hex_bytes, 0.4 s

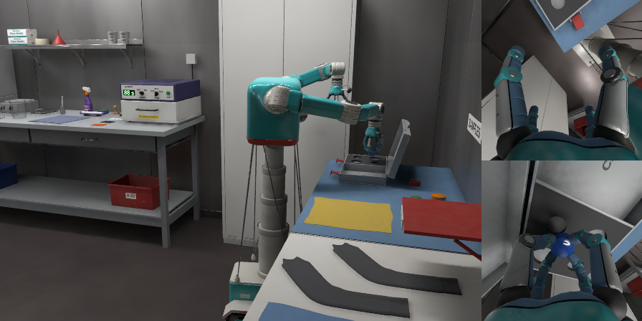R 666 527 2217, -1 100 0, -76 -1 65, 30, tips 0 -21 123, 23 0 123, 0 22 123, -20 0 122. L 515 340 2431, 1 100 0, -13 0 -99, 126, tips 0 73 123, 73 0 123, 0 -73 123, -73 0 123. Base. Camera 628, 0 25 97, 100 1 0

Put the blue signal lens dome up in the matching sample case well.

72F8237FC7FD7FA7F2E088007E381383080081E80083882B7D0800824800800800800800800000800800800800800800800800800800800800800800800
